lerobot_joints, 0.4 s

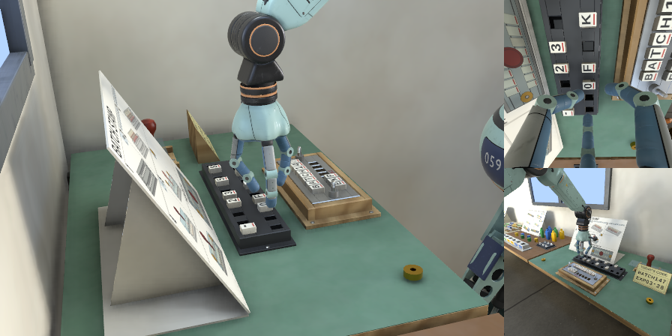R joints -2 45 76 0 52 -143, 590 25 895, 0 1 -100, -82 57 0, 50, tips 0 -16 147, 32 19 147, -40 23 153. Torso joints 283. Base. Camera 880 904 1307, -27 -88 -38, -95 32 -5
{"j1.pos": -2.2, "j2.pos": 44.6, "j3.pos": 76.2, "j4.pos": 0.0, "j5.pos": 51.8, "j6.pos": -143.0, "grip.pos": 35, "thumb_x.pos": 0.0, "thumb_y.pos": -15.7, "thumb_z.pos": 146.9, "index_x.pos": 32.1, "index_y.pos": 18.7, "index_z.pos": 146.8, "middle_x.pos": -40.0, "middle_y.pos": 22.8, "middle_z.pos": 153.3, "t1.pos": 283.1, "forward.pos": 0.0, "left.pos": 0.0, "turn_left.pos": 0.0}

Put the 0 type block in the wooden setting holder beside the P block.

{"j1.pos": -2.4, "j2.pos": 44.3, "j3.pos": 76.5, "j4.pos": -0.6, "j5.pos": 51.6, "j6.pos": -140.2, "grip.pos": 27, "thumb_x.pos": 0.0, "thumb_y.pos": -16.1, "thumb_z.pos": 146.9, "index_x.pos": 32.2, "index_y.pos": 18.9, "index_z.pos": 146.7, "middle_x.pos": -23.9, "middle_y.pos": 13.7, "middle_z.pos": 151.4, "t1.pos": 283.1, "forward.pos": 0.0, "left.pos": 0.0, "turn_left.pos": 0.0}
